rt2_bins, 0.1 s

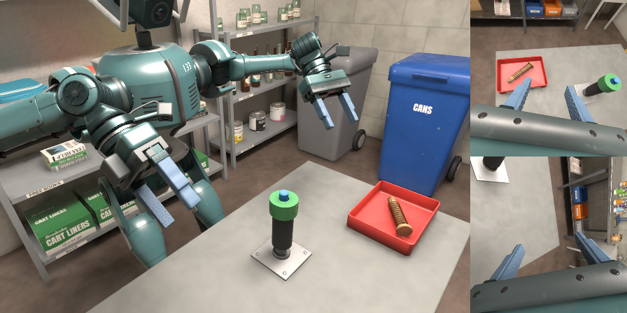R 497 -258 257, 70 14 -70, 69 6 72, 90. L 514 196 251, 69 -26 -68, -37 -93 -1, 60. Base. Camera 805 -431 537, -63 60 -50, 71 70 -4

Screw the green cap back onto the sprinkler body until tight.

1 128 128 128 128 128 128 45 128 128 128 128 128 128 115 128 128 128
